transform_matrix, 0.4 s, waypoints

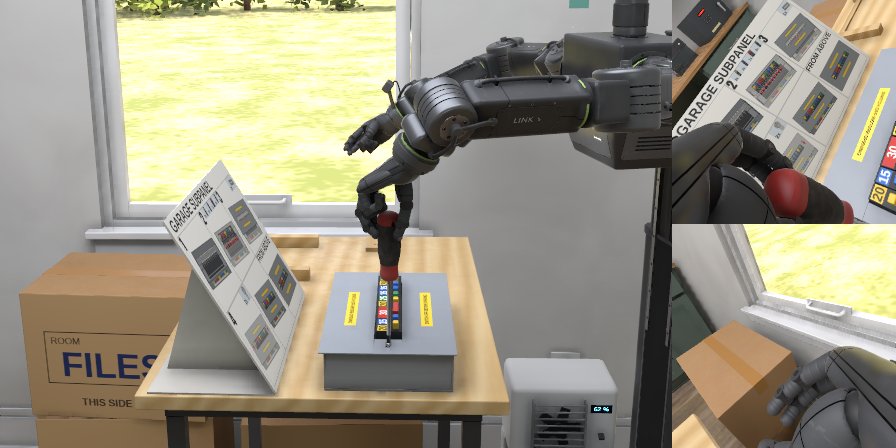R 519 -400 191, 72 34 -60, 26 -94 -22, 18, tips 13 24 104, 20 54 105, 5 55 105, -8 34 56, -18 33 50. L 610 455 246, -1 2 -100, -75 66 2, 21, tips 14 -22 104, 21 -59 106, 6 -53 105, -8 -36 47, -18 -35 43. Base. Camera 861 1698 619, -14 -95 -27, -99 15 -1
right matrix: 0.643 0.256 0.722 0.519 -0.004 -0.941 0.337 -0.400 0.766 -0.220 -0.604 0.191; gripper: 0.018; thumb: 0.013 0.024 0.104; index: 0.020 0.054 0.105; middle: 0.005 0.055 0.105; ring: -0.008 0.034 0.056; little: -0.018 0.033 0.050
left matrix: -0.658 -0.753 -0.007 0.610 -0.753 0.658 0.020 0.455 -0.010 0.018 -1.000 0.246; gripper: 0.021; thumb: 0.014 -0.022 0.104; index: 0.021 -0.059 0.106; middle: 0.006 -0.053 0.105; ring: -0.008 -0.036 0.047; little: -0.018 -0.035 0.043
base: 0.000 0.000 0.000

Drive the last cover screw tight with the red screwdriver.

right matrix: 0.643 0.256 0.722 0.519 -0.004 -0.941 0.338 -0.400 0.766 -0.220 -0.604 0.191
left matrix: -0.598 -0.801 0.005 0.609 -0.801 0.598 -0.001 0.452 -0.002 -0.004 -1.000 0.248; gripper: 0.006; thumb: 0.016 -0.043 0.097; index: 0.018 -0.044 0.101; middle: 0.006 -0.048 0.101; ring: -0.009 -0.036 0.047; little: -0.017 -0.034 0.043
